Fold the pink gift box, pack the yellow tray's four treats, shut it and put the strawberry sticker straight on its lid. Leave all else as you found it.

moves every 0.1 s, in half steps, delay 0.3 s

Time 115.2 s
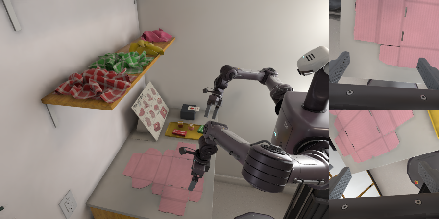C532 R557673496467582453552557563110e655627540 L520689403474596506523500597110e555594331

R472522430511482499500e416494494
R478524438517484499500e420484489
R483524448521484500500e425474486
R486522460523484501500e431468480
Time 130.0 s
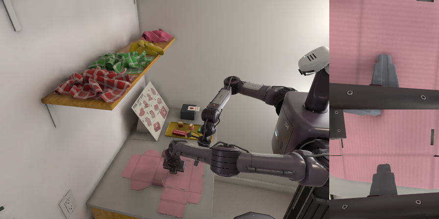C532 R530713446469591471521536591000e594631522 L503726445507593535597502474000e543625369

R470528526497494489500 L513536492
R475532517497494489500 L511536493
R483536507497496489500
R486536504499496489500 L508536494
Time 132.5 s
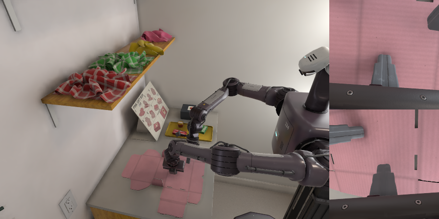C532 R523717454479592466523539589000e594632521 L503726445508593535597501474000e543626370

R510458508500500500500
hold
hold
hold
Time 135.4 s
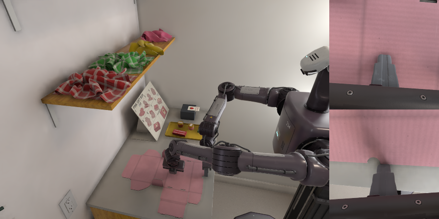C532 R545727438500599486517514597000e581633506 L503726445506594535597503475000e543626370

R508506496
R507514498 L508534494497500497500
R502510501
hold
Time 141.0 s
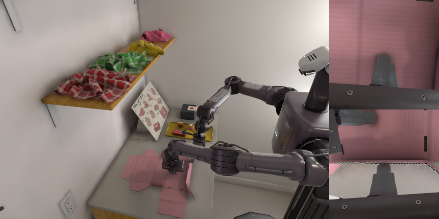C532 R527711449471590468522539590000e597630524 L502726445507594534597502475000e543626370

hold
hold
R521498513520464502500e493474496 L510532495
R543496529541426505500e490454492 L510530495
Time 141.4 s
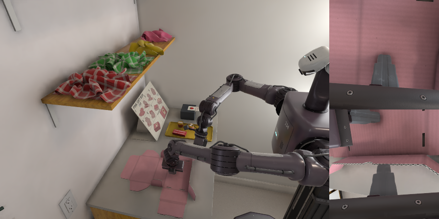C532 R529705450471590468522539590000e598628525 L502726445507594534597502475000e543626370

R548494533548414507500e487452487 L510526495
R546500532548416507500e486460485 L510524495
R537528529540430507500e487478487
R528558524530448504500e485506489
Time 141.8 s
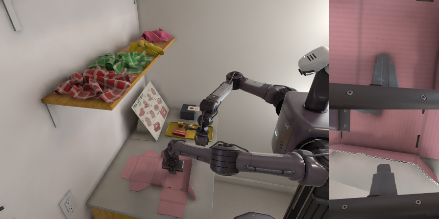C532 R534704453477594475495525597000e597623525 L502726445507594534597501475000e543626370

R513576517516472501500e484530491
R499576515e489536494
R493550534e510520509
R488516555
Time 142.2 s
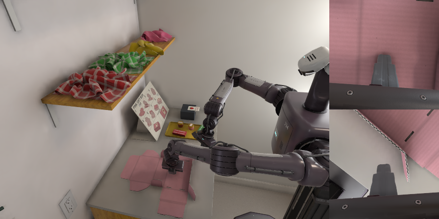C532 R542710460481598493444495583000e595619522 L502726445507594534597502475000e543626370

R477498558
R467496548500500500500
R451496534
R438494518
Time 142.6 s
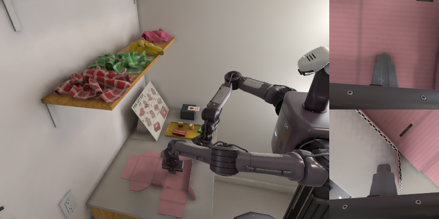C532 R540721468481598494441493581000e596623524 L502726445507594534597501475000e543625370

R436494496
R440494476e455494458
R453494457
R468494443
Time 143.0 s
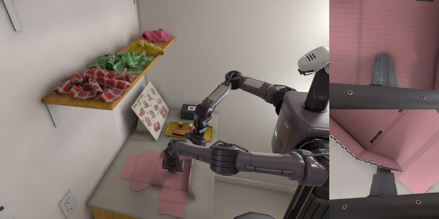C532 R530720476481598494441493581000e595623523 L502726445507594534597502475000e543625370

R491496438
R507498441
R518500451
R522500465
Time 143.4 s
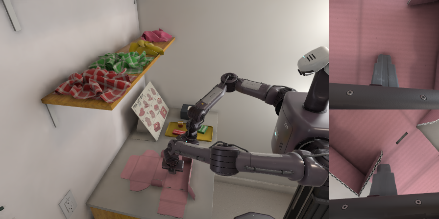C532 R520719467481598494441493581000e587623514 L502726445507594534597501475000e543626370

R516500482
R505498497
R493478515
R483454532
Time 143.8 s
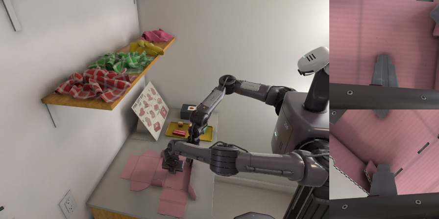C532 R523719457481598494441493581000e584623510 L502726445507594534597501475000e543626370

R486438542e516466516
R496436539501506498500e517462514
R509468530504538489500e496484492
R519508519506566481500e474500469
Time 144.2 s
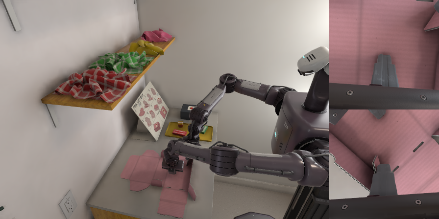C532 R522715459481598494441493581000e585621512 L502726445507594534597501475000e543626370

R510528509504548487500e473500466
R494532504e482506477
R484526505501502498500e487510483
R479518508
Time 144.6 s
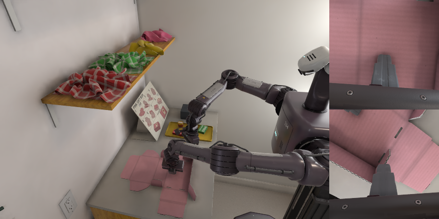C532 R523707467487599501464495593000e585616511 L502726445507594534597502475000e543625370

R486514504
R496510501
hold
hold
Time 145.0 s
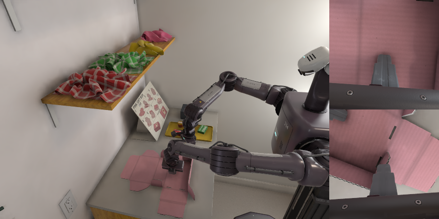C532 R519712468490599503472495596000e582617507 L502726445507594534597502475000e543626370

R489480503499504502536 L509488497497498497536
R475456505499510504500 L506452496497496497500
R453464510498526506500 L497418495499490497500
R432484514496540505500 L501410485499480497500e502446480
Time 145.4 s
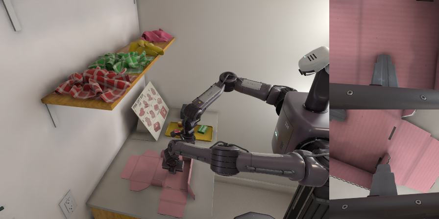C532 R519712468491600503471495596000e582617507 L502726445507594534597502475000e543626370

R419498516496546505500 L497426463493448496500
R417508517496546505500 L493446443486418491500
R425532516496540505500 L493462430485404489500
R441552514497530503500e466550409 L494470429484400491500e500490466
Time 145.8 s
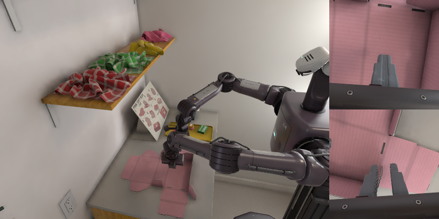C532 R508706471489599502490496599026e579617502 L502712443506594533599499484005e543616365

R466556508499516504500e478546426 L496474429484400491500e504488482
R486546504 L498472430484400491500
R501528503 L501472433484404491500
L503478440486416491500
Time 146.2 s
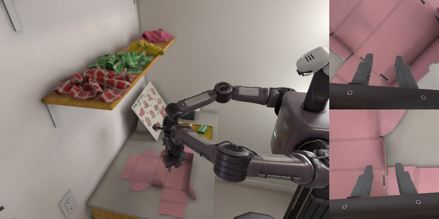C532 R491712474488599503521500598036e572625485 L500703429493597522586495551036e544612353

L503488465492450493500
L502496488497482497500
hold
hold
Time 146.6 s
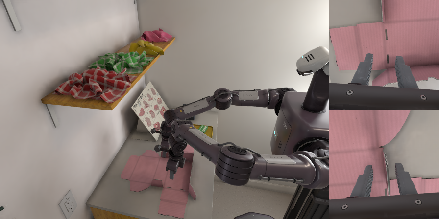C532 R489719474486599503523500597036e571629481 L500697414490599504530499595036e544610350

hold
hold
hold
L502500501
L501500503
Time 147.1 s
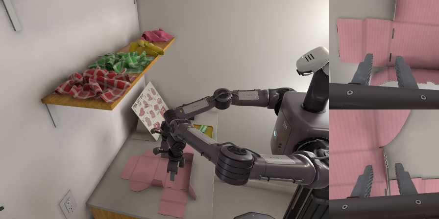C532 R489719474486599503522500597036e571629481 L499696413491600502522500597036e544610350

hold
hold
L504500499
hold
R506498500500500500464
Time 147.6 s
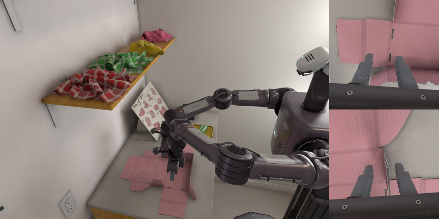C532 R489719474486599503522500597036e571629481 L499697413492600502523500597036e544611351

hold
hold
R508500501
hold
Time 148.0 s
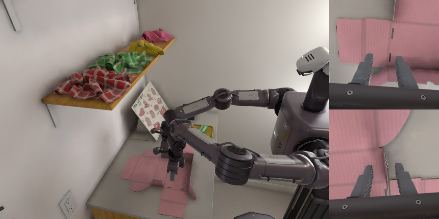C532 R489719474486599503522500597036e570629480 L499697413491600502523500597036e544611351

hold
hold
hold
R510500501501500503500
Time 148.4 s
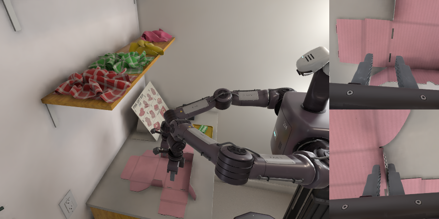C532 R489719474486599503522500597012e571630481 L499697413491600502523500597036e544611351

R512498502504500514500
R513496500507500525500e527498586 L501500503
R515494499508500532500e536506590 L488506511499500496500e499498535
R515494499508500539500 L472512520498500493500e499498569
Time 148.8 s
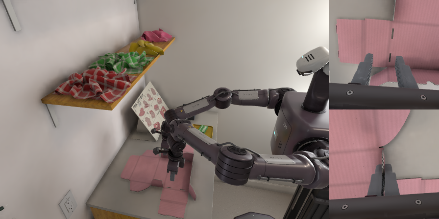C532 R489719474484599504522499597002e571629482 L499697413492600502523500597036e544611351

R515496499509500543500 L462514526497500491500e501510587
R516498497512498546500 L460518527497500489500e505528601
R518500495512498548500 L463524524497500491500e512542607
R519502494512500548500 L469532519498500493500e522552608
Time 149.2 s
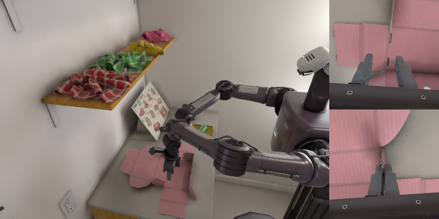C532 R492716474459591510523499597002e578628502 L495699416496600501523500597036e544610357

R518504495511500544500 L481538513499500496500e520552582
R516506495509500537500 L492544506
R509508497506500521500 L499550497
L501550496
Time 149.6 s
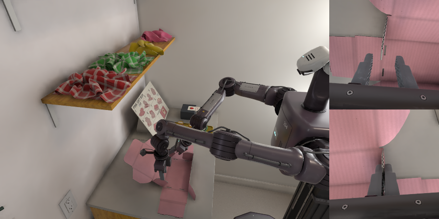C532 R495715473430569517523499597002e586628514 L487705421503600499523500597036e546617379

L501532496
R502508501
hold
L506498496
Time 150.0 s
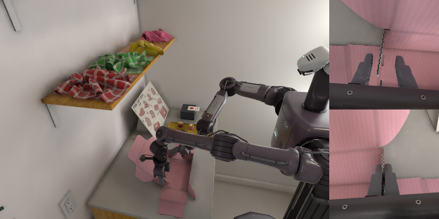C532 R497715473421559519523499597002e588629516 L486716422504600499523500597036e548626386

hold
hold
hold
hold
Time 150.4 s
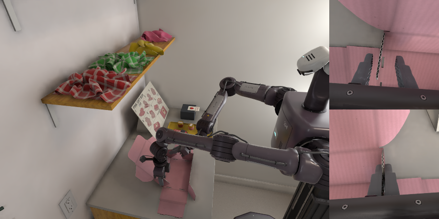C532 R497715473421559519523500597002e588629516 L486716422503600499523500597036e548627386

L506498496
L507498492
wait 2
R502508501500500500500
hold
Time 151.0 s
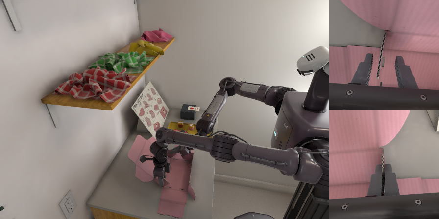C532 R497715473421559519523500597002e588629516 L486716422503600499523500597036e548627385

L505500497500500500464
hold
hold
hold
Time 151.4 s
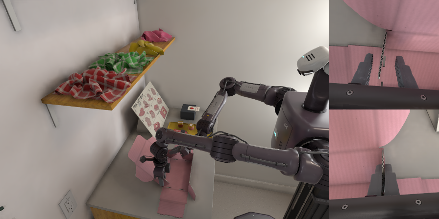C532 R497715473421559518523500597002e588629516 L486716421503600499523500597036e547627385

hold
hold
hold
L505498497
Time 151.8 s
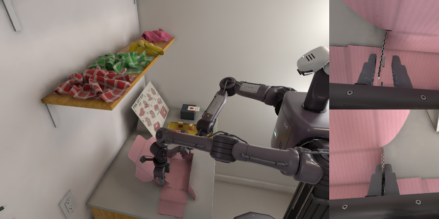C532 R497715473421559518523500597002e588629516 L486716421503600499523500597018e548627385

hold
hold
R501498498
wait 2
R503498499
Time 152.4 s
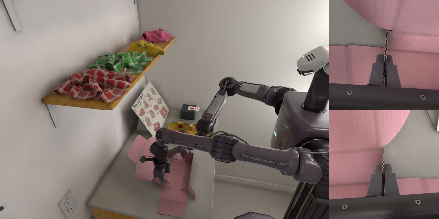C532 R497715473421559519523500597002e588629516 L486716421503600499523500597002e548627385

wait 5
R501498498500500500524
hold
hold
hold
R503498499
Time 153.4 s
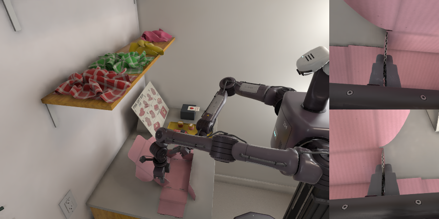C532 R497714473421559519523500597002e588629516 L486716421504600499523500597002e548627385

hold
R508494496
R521482494
R535470497
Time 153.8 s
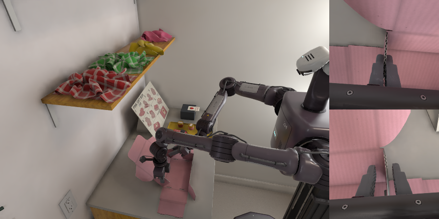C532 R497714473421559519523500597026e588629516 L486716421504600499523500597002e548627385

R542460507
R541462524e530476531 L507506492501500504500
R528472536 L511506491504500514500
R517484544 L513504492505500523500
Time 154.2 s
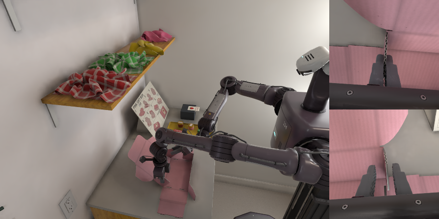C532 R500712472421559519523500597026e591628519 L486716421504600499523500597002e548627385

R512490548 L515506492507500530500e477500398
R512488552 L515508492510500539500e486514394
R514490542 L517510493511502544500e494516408
R508496520 L519514494512500548500
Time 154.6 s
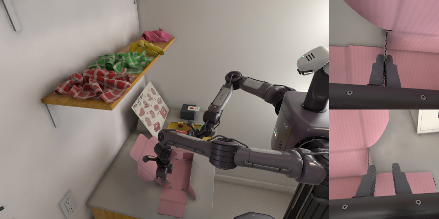C532 R507705480421559519523500597026e599624526 L487716421494600501523500597002e544623372

R503500505 L521518494514500549500
L519522494512502546500
L519524494511502544500
L515526494509500537500
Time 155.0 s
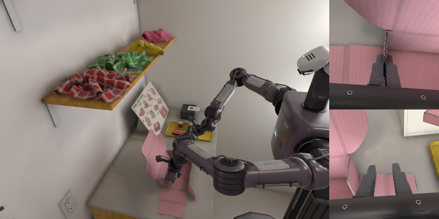C532 R510703489421559518523500597026e606621531 L490717420461592509522500597002e542625350

L512522495507500523500e504530487
L508518494502500507500e502522492
Le501516498
hold
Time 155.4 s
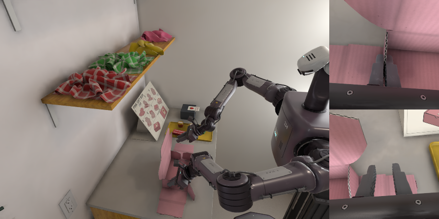C532 R509703489421559519523500597026e606621531 L493720420431570516523500597003e544629342

hold
hold
hold
R503496499
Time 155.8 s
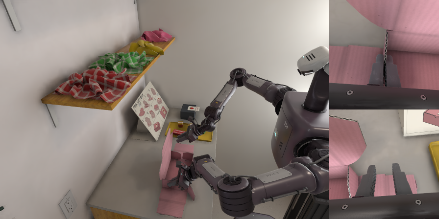C532 R509703489421559519523500597026e606622531 L493720420429568517523500597002e544631340

hold
R503496497
hold
R501498498
R500500500500500500474
R510508522489496484500e518492510 L508518494502500501500
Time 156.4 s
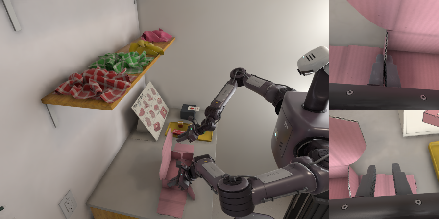C532 R510703489421559519523500597026e607622531 L493720420429568517523500597002e544632340

R522518549474494462500e536486518 L508518494504500499500
R533522567466492449500e543484518 L509518492507500498500
R540524576460492441500e524490510 L509518492509500499500
R539538567459492445500e498500499 L508518494507500498500
